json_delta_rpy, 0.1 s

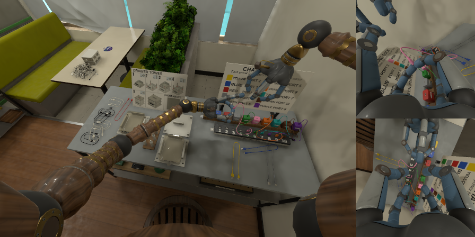R 619 -390 393, 3 23 -97, 76 -63 -12, 56, tips 0 -38 179, 38 0 179, 0 38 179, -38 0 179. L 626 -327 256, -10 -99 0, -99 10 0, 0, tips 0 8 162, 115 0 177, 0 -9 163, -115 0 177. Base. Head 0 54. Camera 111 -4 886, 58 0 -81, 0 -100 0

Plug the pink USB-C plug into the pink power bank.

{"right": {"position": {"x": 1.2, "y": 11.3, "z": -11.8}, "rotation": {"roll": 0.4, "pitch": 0.1, "yaw": 0.4}}, "left": {"position": {"x": -0.2, "y": 0.3, "z": 0.2}}}
